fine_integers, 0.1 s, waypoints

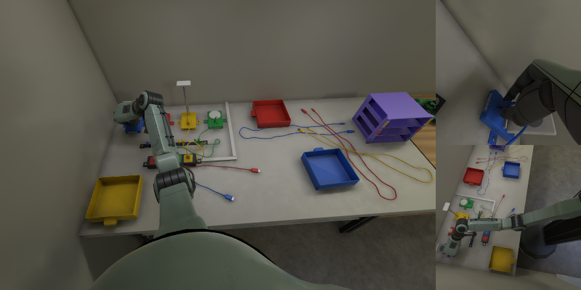R 850 164 48, 46 2 -89, 26 95 16, 0, tips 17 45 149, 21 71 151, 8 54 76, -13 51 67. Base. Head -17 51. Camera 102 -22 721, 60 -18 -78, -29 -96 0
85021,16434,4823,4026,26342,1258,0,1683,4469,14854,2123,7135,15098,817,5361,7561,-1346,5138,6739,0,0,0,-2980,8988

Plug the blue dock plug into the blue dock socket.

84974,16311,4435,3773,26391,1323,0,2085,6155,14283,2424,5362,14465,814,5364,7553,-1342,5090,6743,-19,0,-1,-2953,8981
